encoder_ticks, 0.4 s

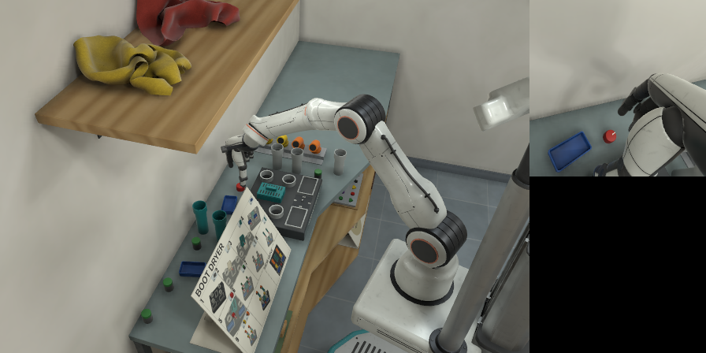R joints 10 42 85 -31 25 38, 797 -138 137, 1 10 -100, 84 -54 -4, 66, tips 21 7 177, 22 126 178, 9 62 105, -14 57 94, -30 55 85. Torso joints 584. Base. Camera -11 868 1283, 42 -61 -67, -84 -55 -2
2163,2521,3010,1700,2334,2480,66,21,7,177,22,126,178,9,62,105,-14,57,94,-30,55,85,584,0,0,2048

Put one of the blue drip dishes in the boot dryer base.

2060,2582,2956,1398,2529,2885,66,21,6,177,22,126,178,9,62,106,-14,57,94,-30,55,85,584,0,0,2048
